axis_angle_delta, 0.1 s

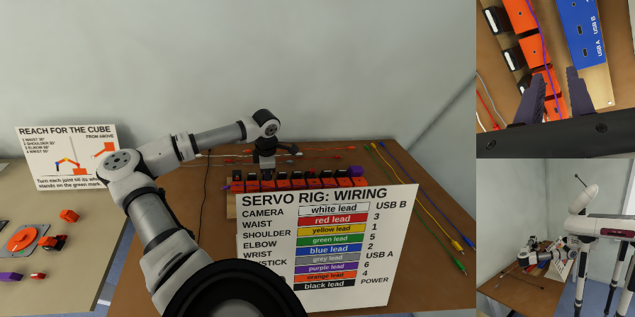R 666 -126 956, -1 -14 -99, -100 7 0, 26. Base. Camera 250 -3 1476, 69 -3 -72, -4 -100 0

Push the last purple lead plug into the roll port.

position: 1.1 5.3 -0.1; rotation: 0.99 -0.08 -0.08 6.6
base: 0.0 0.0 0.0
